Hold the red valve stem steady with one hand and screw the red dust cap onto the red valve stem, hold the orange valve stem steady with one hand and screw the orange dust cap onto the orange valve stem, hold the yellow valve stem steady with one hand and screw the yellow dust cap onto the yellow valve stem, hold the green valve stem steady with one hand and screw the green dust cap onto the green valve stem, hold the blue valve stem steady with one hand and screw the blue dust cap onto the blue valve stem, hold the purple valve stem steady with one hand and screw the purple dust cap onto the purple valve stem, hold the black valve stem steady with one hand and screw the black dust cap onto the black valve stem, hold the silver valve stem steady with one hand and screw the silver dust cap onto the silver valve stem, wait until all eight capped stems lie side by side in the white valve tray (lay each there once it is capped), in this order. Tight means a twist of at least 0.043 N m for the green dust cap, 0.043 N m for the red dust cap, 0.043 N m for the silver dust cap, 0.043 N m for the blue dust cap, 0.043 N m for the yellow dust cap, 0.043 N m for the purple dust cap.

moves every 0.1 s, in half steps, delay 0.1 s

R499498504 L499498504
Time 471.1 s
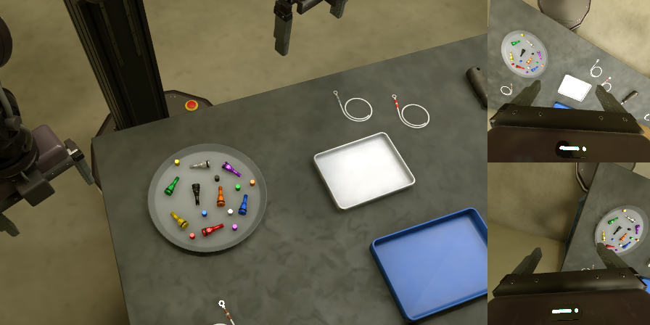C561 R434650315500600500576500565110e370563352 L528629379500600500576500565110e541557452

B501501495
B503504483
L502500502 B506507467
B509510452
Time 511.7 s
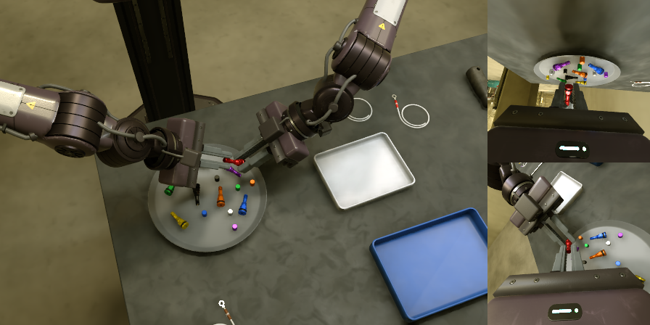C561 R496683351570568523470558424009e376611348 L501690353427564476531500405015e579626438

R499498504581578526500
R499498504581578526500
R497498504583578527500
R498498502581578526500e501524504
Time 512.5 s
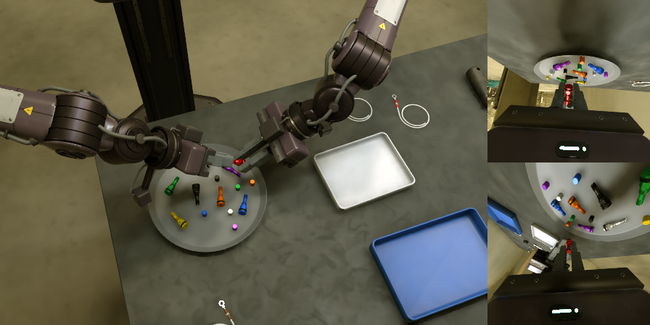C561 R496683351570568523444533576009e374623351 L501690353427564476531500405015e579626438

R497498504581578526500
R500498502581578524500
R500498502583578525500
R500498502583578525500e505520505
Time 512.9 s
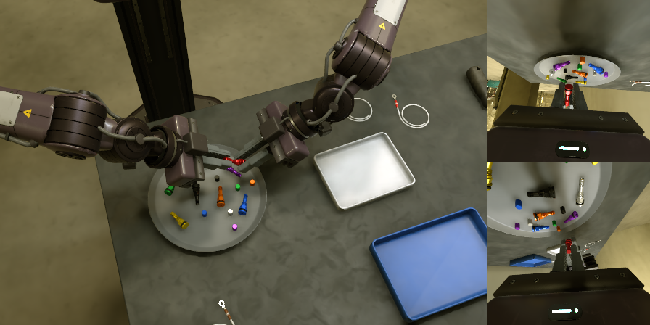C561 R496683351570568523500469595009e375629353 L501690353427564476531500405015e579626438

R500498502581578524500
R498498502581578524500
R498498502581578526500
R498498502575572523514
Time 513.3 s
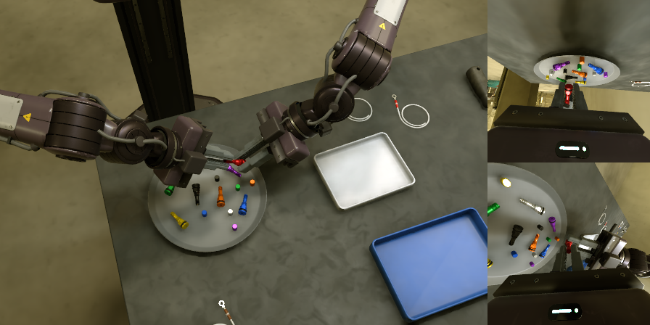C561 R496683351570568523556428542009e375634355 L501690353427564476531500405015e579626438

R500498502546544514508
R500498502515514505500
hold
R498500502494494497500
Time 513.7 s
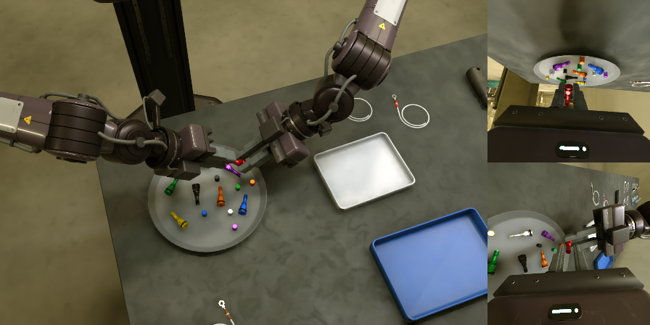C561 R496682351570568523569428505023e376636356 L501690353427564476531500405015e579626438

R498500502466466488500e497484493
R498498502435436478500
R498498502421424474500
R498500502419422474500
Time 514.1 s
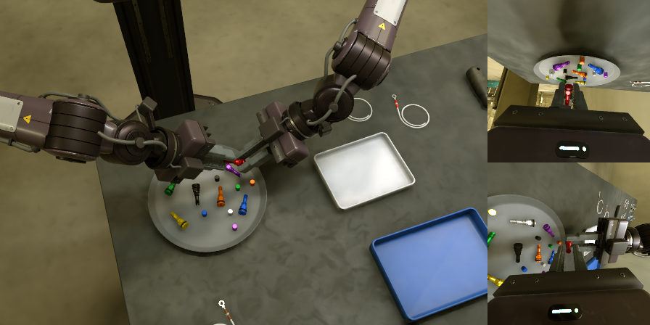C561 R496683351570568524551430549017e375632354 L501690353427564476531500405015e579626438

R498498502417422473500
R500498502417422473500e502472488
R498498502419422474500
R498498502419420474500
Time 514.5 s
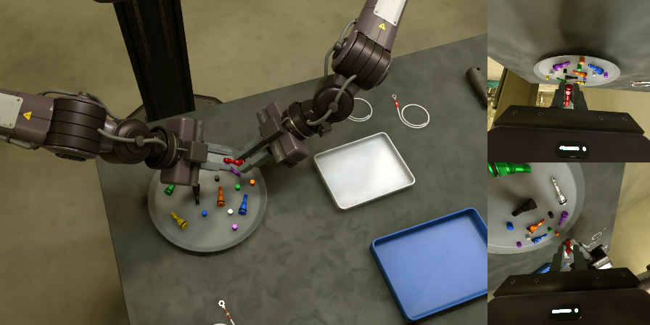C561 R496683351570568523493474596017e374626352 L501690353427564476531500405015e579626438

R498498502419422474500
R500498502419422474500
R500500502417422473500e508472489
R500498502417422473500
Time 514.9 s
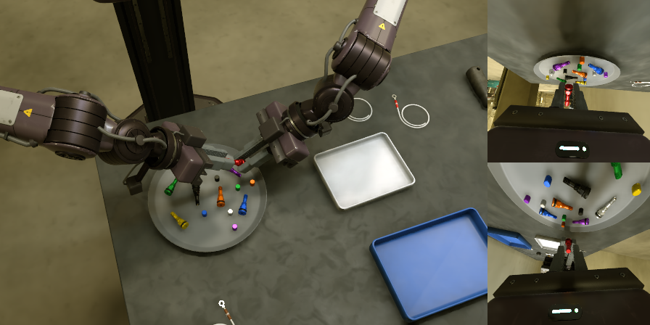C561 R496683351570568524440537571017e375621351 L501690353427564476531500405015e579626438

R498498502419422474500
R498500502419422474500
R498498502419422474500
R498498502419422474500e510474492
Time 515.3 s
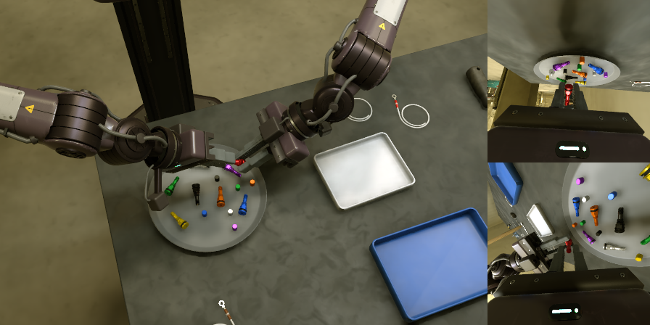C561 R496683351570568523432573492017e375616349 L501690353427564476531500405015e579626438

R500498502419422474500
R500498502419422474500
R498498502419422474500
R498500502419420474500e514470492
